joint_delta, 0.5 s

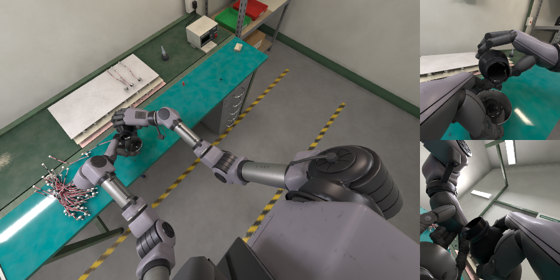R joints 27 -10 78 64 -46 -71, 683 3 141, 58 54 -62, 39 48 78, 58, tips 15 9 124, 24 81 125, 5 83 125, -14 83 122, -36 83 110. L joints 30 -10 76 31 -74 1, 617 36 73, -17 -61 -78, -96 26 0, 69, tips 15 -8 124, 25 -95 126, 5 -90 125, -12 -43 56, -28 -40 50. Torso joints 413. Base. Camera 198 -41 740, 25 -27 -93, -73 -68 0

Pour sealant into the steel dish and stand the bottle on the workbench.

R498498503493501506485t501524497i499489499m500492499r500496499l500500500 L500500500500500500484t501479498i503505500m499515498r500500500l500500500 B500500500
